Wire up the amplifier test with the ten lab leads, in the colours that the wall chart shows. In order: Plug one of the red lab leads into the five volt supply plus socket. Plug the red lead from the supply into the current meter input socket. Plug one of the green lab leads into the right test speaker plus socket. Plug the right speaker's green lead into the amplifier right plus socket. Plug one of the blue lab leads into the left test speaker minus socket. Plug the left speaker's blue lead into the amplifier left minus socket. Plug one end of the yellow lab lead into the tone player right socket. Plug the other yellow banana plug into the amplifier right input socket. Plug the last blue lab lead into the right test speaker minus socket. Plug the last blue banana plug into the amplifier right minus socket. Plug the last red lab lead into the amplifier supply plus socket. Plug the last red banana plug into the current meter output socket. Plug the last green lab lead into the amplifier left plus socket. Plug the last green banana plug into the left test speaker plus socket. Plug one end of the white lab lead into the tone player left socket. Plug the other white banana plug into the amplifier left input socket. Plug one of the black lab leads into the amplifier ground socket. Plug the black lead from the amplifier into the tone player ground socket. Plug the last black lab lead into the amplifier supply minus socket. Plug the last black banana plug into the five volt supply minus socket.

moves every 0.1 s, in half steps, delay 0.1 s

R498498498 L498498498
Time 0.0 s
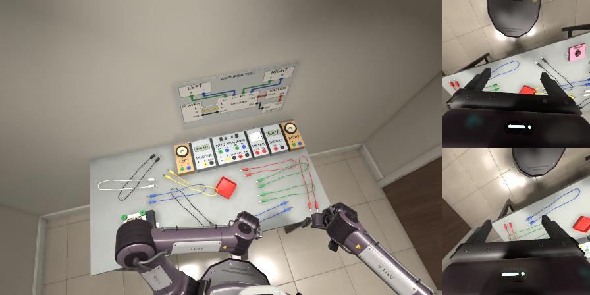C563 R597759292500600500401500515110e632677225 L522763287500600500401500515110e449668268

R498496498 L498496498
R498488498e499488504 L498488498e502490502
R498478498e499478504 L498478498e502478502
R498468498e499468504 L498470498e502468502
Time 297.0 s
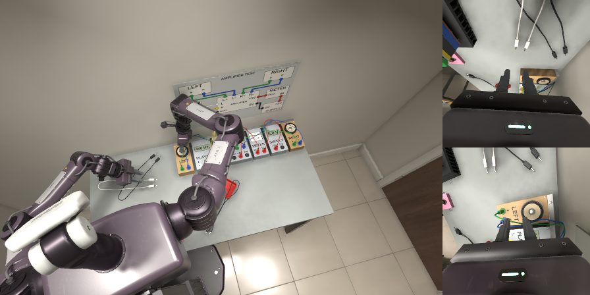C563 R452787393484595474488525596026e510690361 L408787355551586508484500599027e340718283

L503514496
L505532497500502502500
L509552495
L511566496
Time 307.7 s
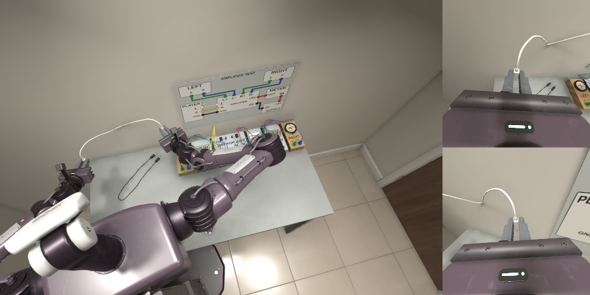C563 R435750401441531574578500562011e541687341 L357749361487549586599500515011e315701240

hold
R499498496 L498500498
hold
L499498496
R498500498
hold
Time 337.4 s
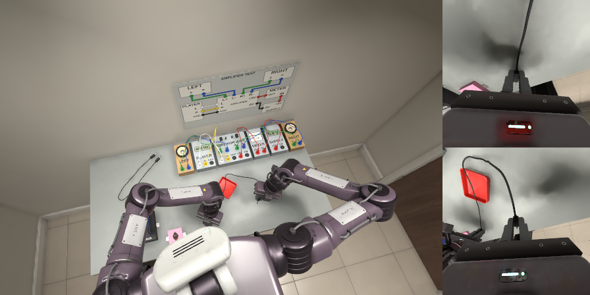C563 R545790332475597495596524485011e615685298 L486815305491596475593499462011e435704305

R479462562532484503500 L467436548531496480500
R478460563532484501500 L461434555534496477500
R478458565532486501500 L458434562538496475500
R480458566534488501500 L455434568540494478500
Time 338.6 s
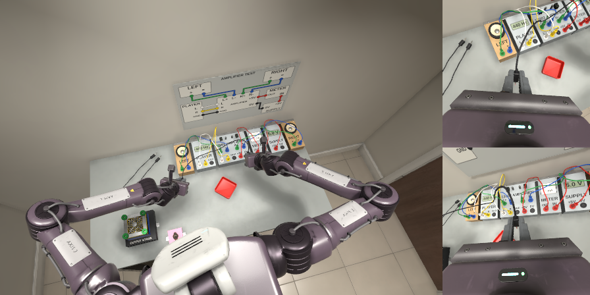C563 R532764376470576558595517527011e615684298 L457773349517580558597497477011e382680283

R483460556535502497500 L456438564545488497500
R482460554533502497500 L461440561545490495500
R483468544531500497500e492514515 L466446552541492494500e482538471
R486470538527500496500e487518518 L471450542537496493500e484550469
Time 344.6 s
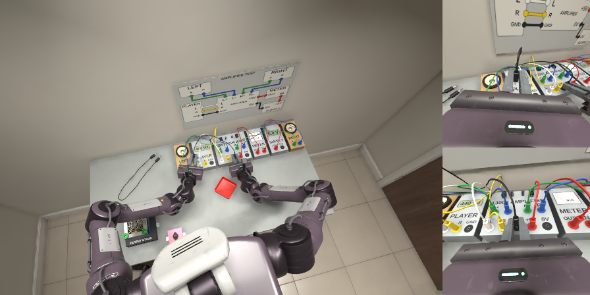C563 R520804391475545586596500528011e589719313 L470780381510528595599500490011e406712292

R498524498
R500530498
R500526498
R500524498
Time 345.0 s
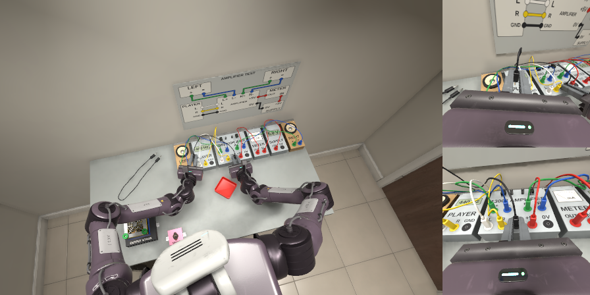C563 R520806391475544587596500527011e587721312 L470780381510528595599500490011e406712292

hold
hold
R500514498
R500504498 L500500502
R500500498
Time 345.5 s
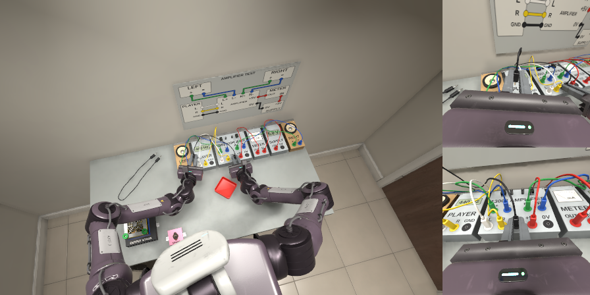C563 R520806391475544586596500528011e587721312 L469780381510528595599500490011e406712292

R498496498
R498494498
Re497494508
hold
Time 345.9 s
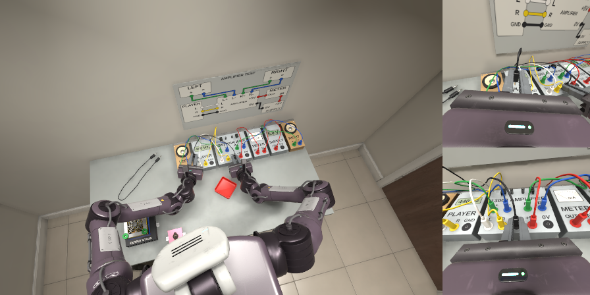C563 R520806391475546585596500528011e588720312 L470780381510529595599500490011e406712292

hold
R498494498500500500516
hold
hold
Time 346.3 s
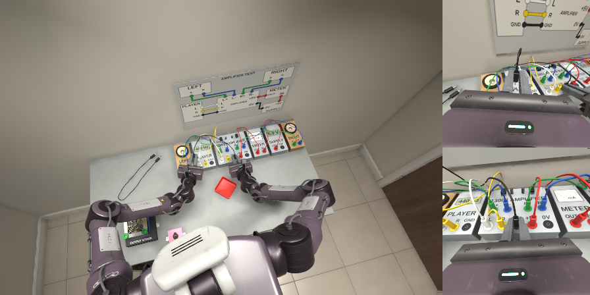C563 R520806391475546585596500528011e588720313 L470780381510529595599500490011e405712292

hold
R501500494
R504498486
R508494475
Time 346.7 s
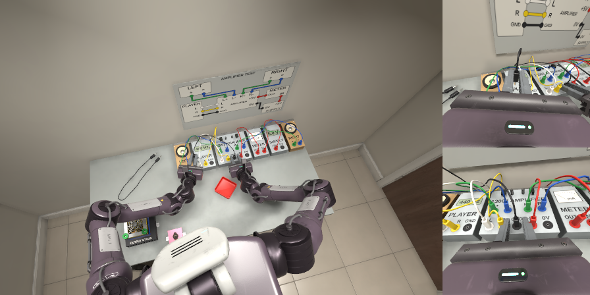C563 R520806391475546585596500528027e588719313 L470780381510528595599500490011e405712292

R514486458
R521476444 L505500497
R543460446 L527506496
R563446459 L552516494
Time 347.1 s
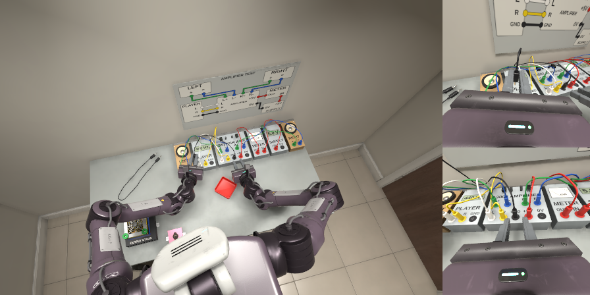C563 R524802381475546585596500528027e593717310 L471781381510528595599500490011e406712292

R576440489 L577528487500498500500
R579440516 L589536487
R560452515 L565546500
R536466499 L530552517
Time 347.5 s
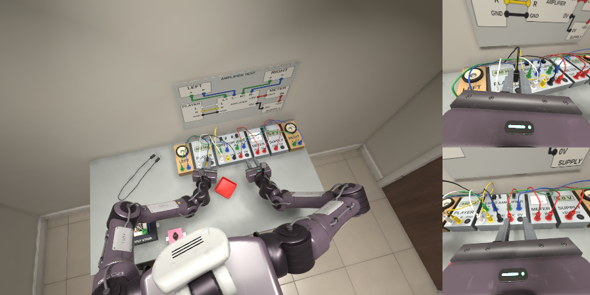C563 R541789380475546585596500528027e607704304 L488788380509528595600500491011e419720293

R513480494 L507542519
R503492496 L498526514
L495514509
L497508504
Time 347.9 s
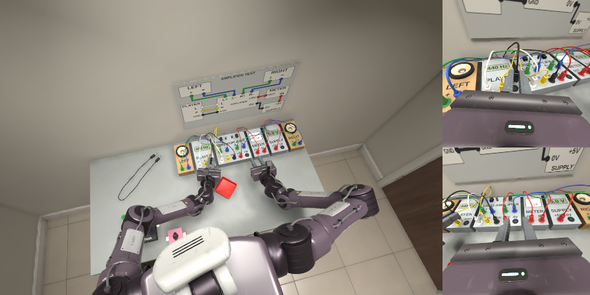C563 R544786380475546585596500528027e610699301 L490796384509528595600500491011e429726291

L500502500
hold
hold
hold
hold
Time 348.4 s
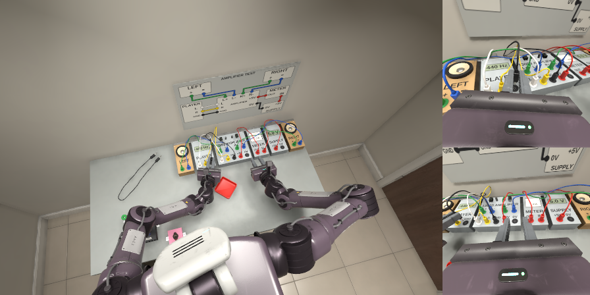C563 R544786380475546585596500528027e610699301 L490797384509529595600500491011e431726291

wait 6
L496504497
L497510495
L499512496
L501510496
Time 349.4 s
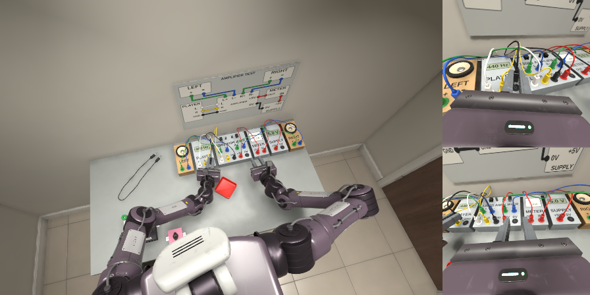C563 R544786380475546585596500528027e610699301 L489798385509528595600500491011e431727290

L500508498
L498508498
L498508498
L499508496
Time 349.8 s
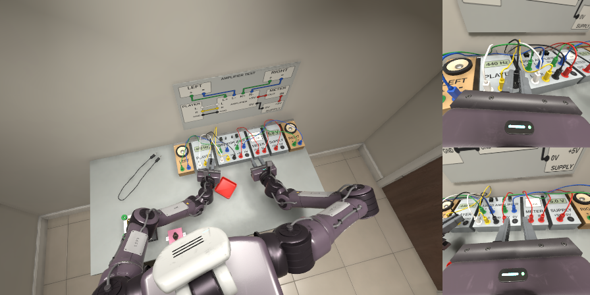C563 R544786380475546585596500528027e610699301 L490801384509528595600500491011e433728289

hold
L496504497
hold
hold
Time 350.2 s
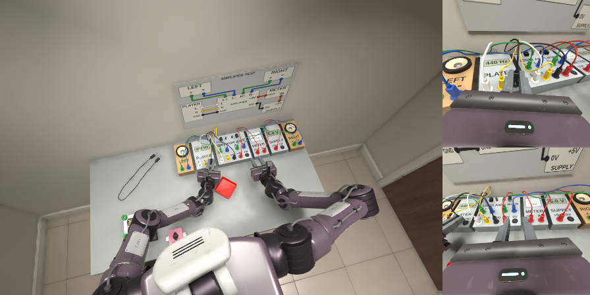C563 R544786380475546585596500528027e610699301 L490802384509528596600499491011e434729289

L498514498
L498524498
L498526498
L498528498
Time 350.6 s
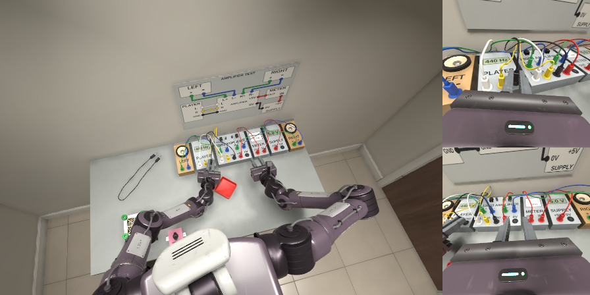C563 R544786379475546585596500528027e610699301 L490804384509527596600499491011e437730288

L498528500
L498524500
hold
hold
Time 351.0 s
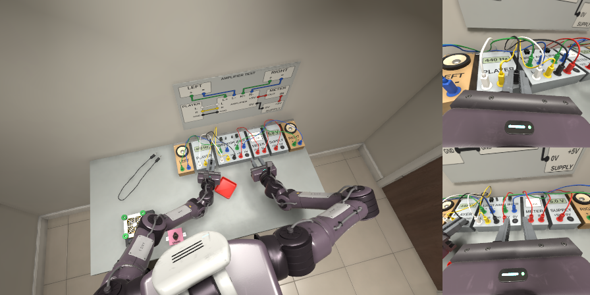C563 R544786379475546585596500528027e610699302 L490805384509526596600499491011e440732286

L498512500
L498504498e488500500
L498498498496500501500
L498494498
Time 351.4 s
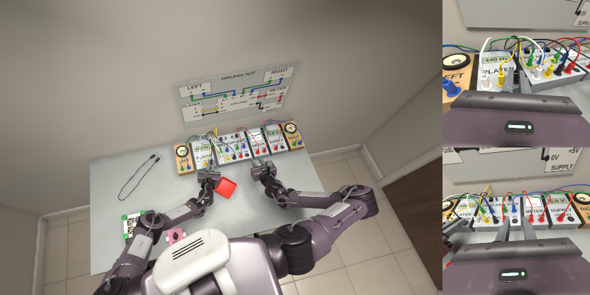C563 R544787380475546585596500528027e610699302 L490805384509527596600500491011e438732286

hold
hold
hold
hold
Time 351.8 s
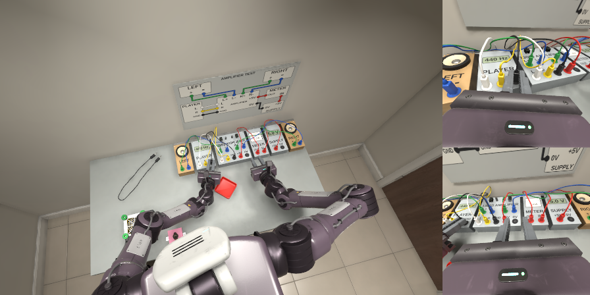C563 R544786380475546585596500528027e610699301 L490805384509529595600500491011e437731287

L498492498500500500516
hold
hold
hold
hold
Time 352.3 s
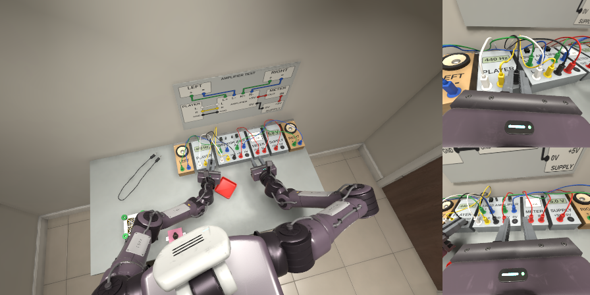C563 R544786380475546585596500528027e610699301 L490805384509529595600500491011e436731287

hold
L499502496
R498500500499498494500 L498500490
R498502498498494488500 L497496481
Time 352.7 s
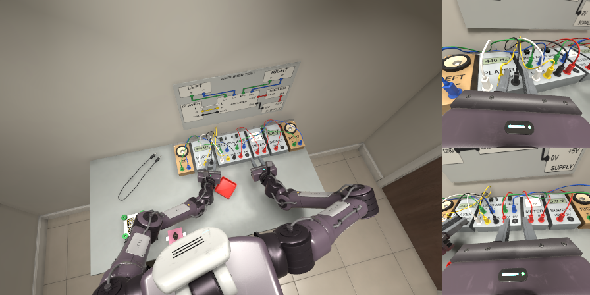C563 R544786379475546585596500528027e610699301 L490804384509529595600500491027e436731287

R497506495496488475500 L495488467
R497508495492480460500 L495482453501502496500
R497508493487468450500 L499476441497506477500
R498508490484460443500 L503470438490506456500
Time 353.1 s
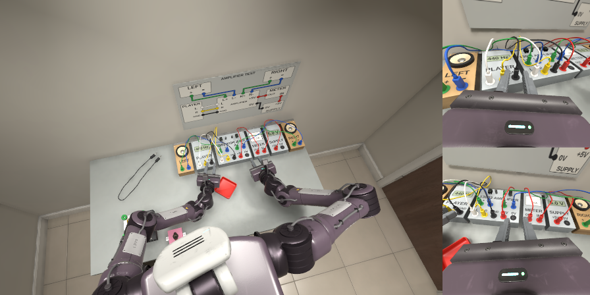C563 R544788379477554581591483537027e611697302 L489802378510529595600499490027e430730287

R500504486484454443500 L508466449478502432500
R500496484484452447500 L516466462464500414500
R505490482483456453500 L518468476457492411500e430490469
R505488481484458457500 L519470485452486416500e450494472
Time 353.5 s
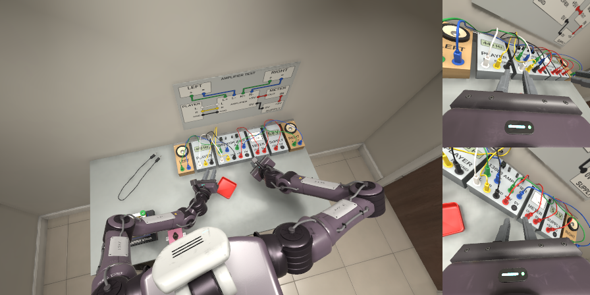C563 R544789377479572566560456567027e612691301 L491795367527536589587451493027e412728283

R507486481484460461500 L520474491447478425500
R507482479483462465500 L517476494443472433500
R510480477483462467500 L517478496442466439500
R510480477483464467500 L517480496442462443500
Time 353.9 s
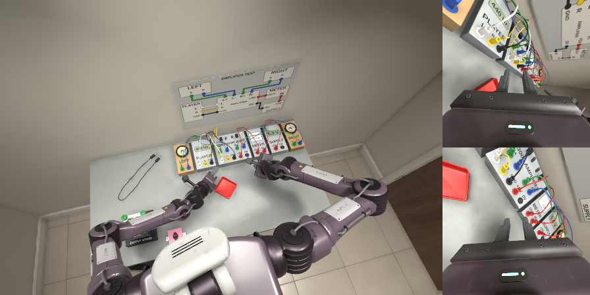C563 R545786374485585550522453586027e612688303 L495789365539550577544416533027e404728277

R510480477482464469500e486492526 L519480495439458446500
R510480475482464473500 L517482494439454450500
R510480475480464475500 L517482494438450452500
R512482474479462477500 L516482490438448454500e562528503
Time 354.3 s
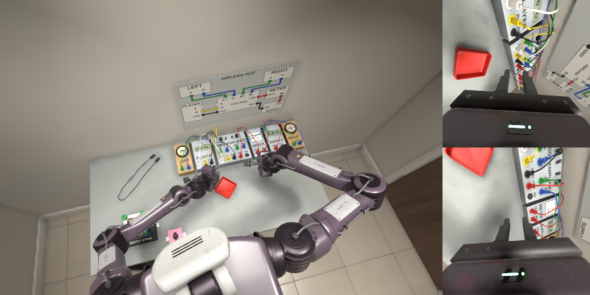C563 R548782370492592537490462592027e610686306 L499786365540565565500430571027e409734273

R510482475481464481500 L516484488443452461500
R507484479484468483500 L514486486448456466500
R505488482488476488500 L510490485458462471500
R504492486489482492500 L506494489468472481500
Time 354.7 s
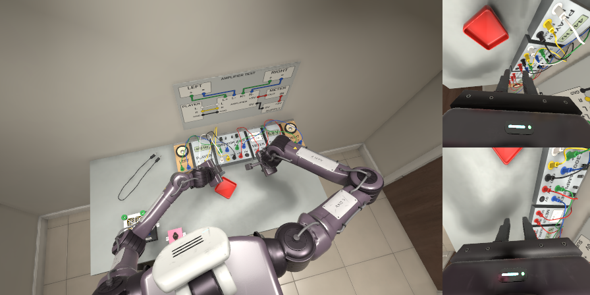C563 R550778364500598521457481588027e608685310 L503782363542578546449479583027e423740273

R501494490 L503496492479482489500
R499496494498496498500 L503494494489490494500
hold
R498498498500500500500
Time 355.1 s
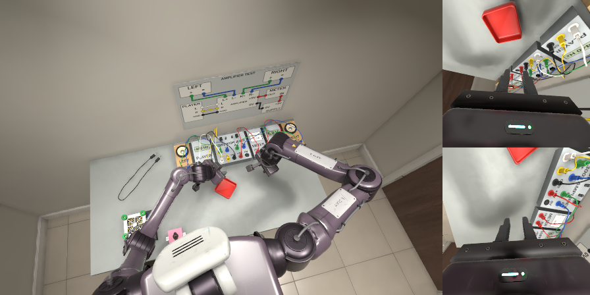C563 R551777363502599516449487585027e607685311 L504781362544581538435499576027e429741273

hold
L498498498500500498500
hold
hold
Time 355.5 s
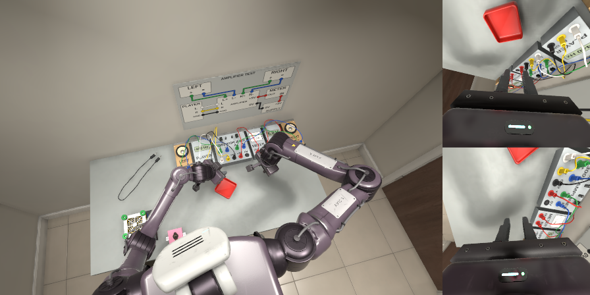C563 R551777363502599515449488585027e607685312 L504781361544581538435500576027e430741273

hold
B504503503
B512508509
B521514516
B529520522
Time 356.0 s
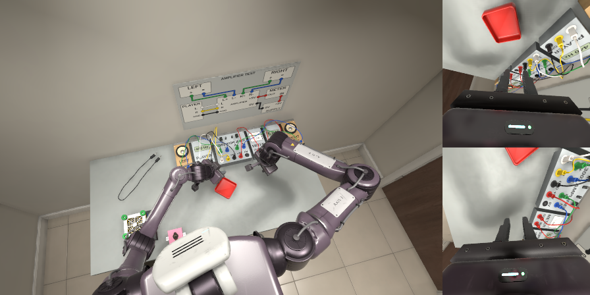C563 R548776364501599516448487584027e604685315 L502781362543581539434500575027e427741273

B536525527
B540528530
B543531533
R505496493 B545532535
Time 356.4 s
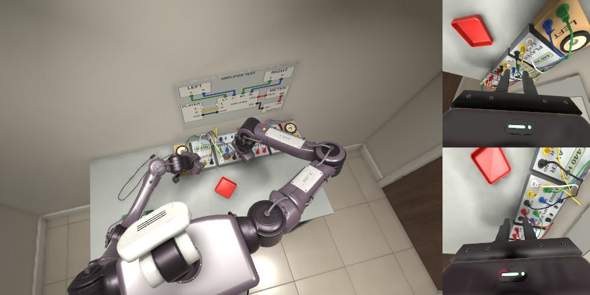C563 R522777380500599515441488580027e582685334 L475781375541581542428500569027e409741279

L503496494 B545532535
B543531533
B540529531
B535525528
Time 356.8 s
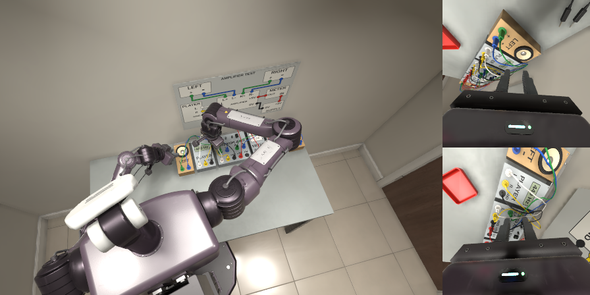C563 R487777396499599515433488573027e552685357 L441781386536581546421500562027e386741284

B529520523
B522515517
B515510511
hold
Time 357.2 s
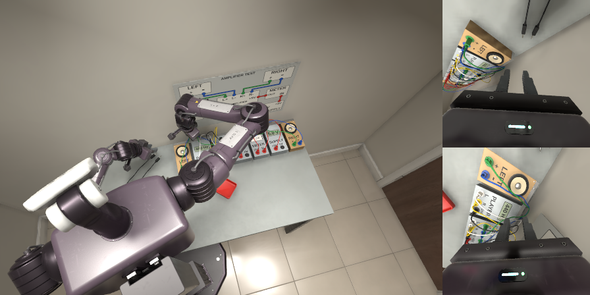C563 R462777405498599515428488568027e531685370 L417781391533581548417500556027e370741286

hold
hold
hold
hold
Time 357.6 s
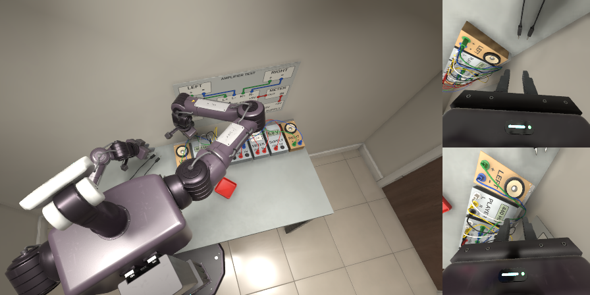C563 R461776405497599515427487568027e528685371 L416781392532581549417500555027e368742286

L492500499500500500500
hold
hold
L503498496
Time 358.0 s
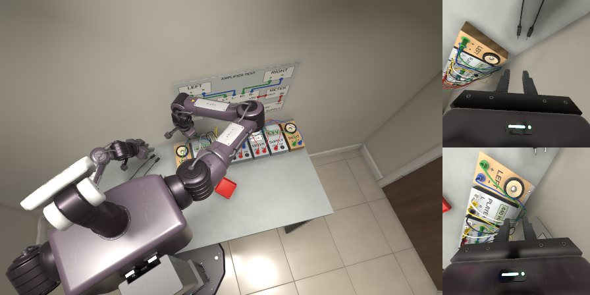C563 R460777406498599515427488568027e528685372 L415781392532581548416500555027e368741286

hold
hold
L498514498502500498500
L498534500505500497500
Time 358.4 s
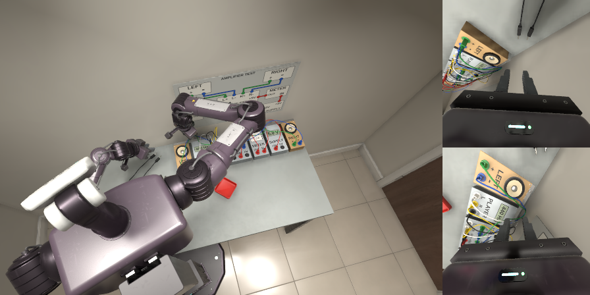C563 R460777406497599515427488568027e528685372 L415781392532581549417500555027e368741286

L500558498507500497500
L498578498507500497500
L500594498507500495500
L500602498
